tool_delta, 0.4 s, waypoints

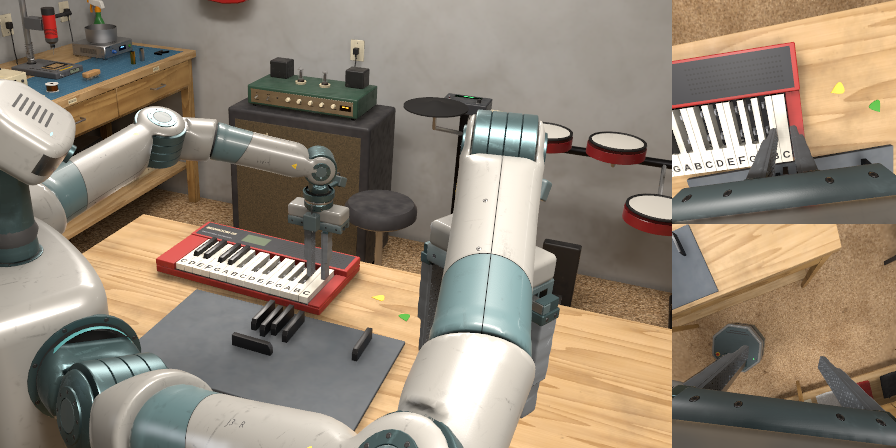R 163 504 673, 0 100 0, 63 0 -78, 128. L -23 847 1491, 0 100 0, 91 0 -42, 24. Base. Camera 1776, 1 44 90, 100 -2 0

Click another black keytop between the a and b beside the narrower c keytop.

R498500500500500500500 L391623486500500497500 B500500500
